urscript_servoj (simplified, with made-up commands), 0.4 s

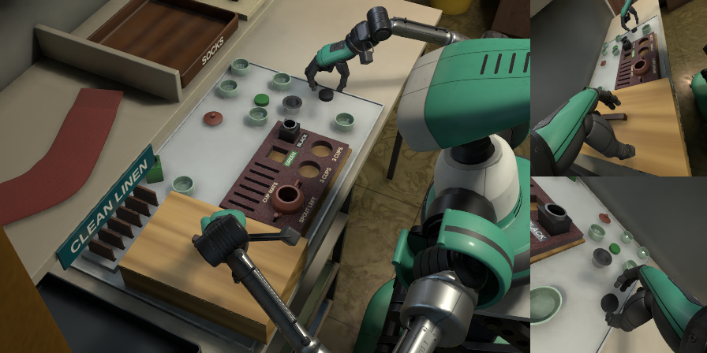R joints 1 74 34 130 74 -76 22, 482 -330 849, 0 1 -100, 98 18 0, 49, tips 15 15 124, 24 79 125, 6 79 125, -10 40 66, -22 39 59. L joints 143 84 -100 109 124 -82 -35, 467 298 957, -1 -1 -100, -42 91 0, 81, tips 15 1 124, 23 -95 125, 6 -94 125, -10 -40 66, -21 -39 60. Torso joints 102. Base. Camera 202 840 1866, 24 -61 -76, -93 -36 0
right: servoj([0.0116, 1.2951, 0.5907, 2.2756, 1.2887, -1.3240, 0.3834])
right: rq_move(124)
right: set_thumb([0.015, 0.015, 0.124])
right: set_index([0.024, 0.079, 0.125])
right: set_middle([0.006, 0.079, 0.125])
right: set_ring([-0.010, 0.040, 0.066])
right: set_little([-0.022, 0.039, 0.059])
left: servoj([2.5009, 1.4735, -1.7389, 1.9023, 2.1672, -1.4311, -0.6194])
left: rq_move(41)
left: set_thumb([0.015, 0.001, 0.124])
left: set_index([0.023, -0.095, 0.125])
left: set_middle([0.006, -0.094, 0.125])
left: set_ring([-0.010, -0.040, 0.066])
left: set_little([-0.021, -0.039, 0.060])
set_torso([0.102])
set_base([0.000, 0.000, 0.0000])

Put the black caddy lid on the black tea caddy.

right: servoj([-0.0032, 1.2820, 0.5788, 2.2711, 1.2649, -1.3104, 0.3731])
right: rq_move(123)
right: set_little([-0.021, 0.039, 0.059])
left: servoj([2.5005, 1.4726, -1.7394, 1.9023, 2.1666, -1.4307, -0.6194])
left: set_middle([0.006, -0.093, 0.125])
left: set_little([-0.022, -0.039, 0.059])
set_base([0.000, 0.000, -0.0002])
